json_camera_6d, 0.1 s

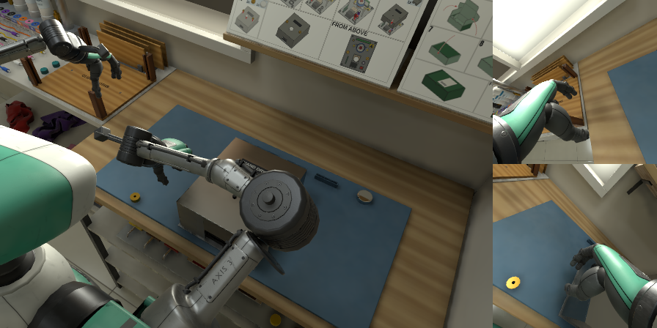R -186 22 902, -2 67 74, 42 -67 61, 38, tips 15 20 125, 24 74 125, 6 73 125, -10 40 66, -22 39 59. L -397 -229 1043, -3 67 74, -28 71 -65, 79, tips 15 0 124, 24 -94 125, 7 -94 126, -10 -40 66, -22 -39 60. Base. Camera 811, 4 -66 -75
{"right": {"position": [-0.186, 0.022, 0.902], "rotation": [-0.908, -0.326, 0.264, 0.419, -0.670, 0.613], "gripper": 0.038, "thumb": [0.015, 0.020, 0.125], "index": [0.024, 0.074, 0.125], "middle": [0.006, 0.073, 0.125], "ring": [-0.010, 0.040, 0.066], "little": [-0.022, 0.039, 0.059]}, "left": {"position": [-0.397, -0.229, 1.043], "rotation": [0.960, 0.225, -0.166, -0.278, 0.710, -0.647], "gripper": 0.079, "thumb": [0.015, 0.000, 0.124], "index": [0.024, -0.094, 0.125], "middle": [0.007, -0.094, 0.126], "ring": [-0.010, -0.040, 0.066], "little": [-0.022, -0.039, 0.060]}, "base": [0.000, 0.000, 0.000]}

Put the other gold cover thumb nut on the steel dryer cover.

{"right": {"position": [-0.230, 0.040, 0.918], "rotation": [-0.964, -0.219, 0.151, 0.264, -0.713, 0.650], "gripper": 0.038, "thumb": [0.015, 0.020, 0.125], "index": [0.024, 0.074, 0.125], "middle": [0.006, 0.074, 0.125], "ring": [-0.010, 0.040, 0.065], "little": [-0.021, 0.039, 0.059]}, "left": {"position": [-0.397, -0.229, 1.042], "rotation": [0.960, 0.225, -0.167, -0.279, 0.710, -0.647], "gripper": 0.079, "thumb": [0.014, 0.000, 0.124], "index": [0.024, -0.094, 0.125], "middle": [0.007, -0.094, 0.126], "ring": [-0.010, -0.040, 0.065], "little": [-0.022, -0.039, 0.060]}, "base": [0.000, 0.000, 0.000]}
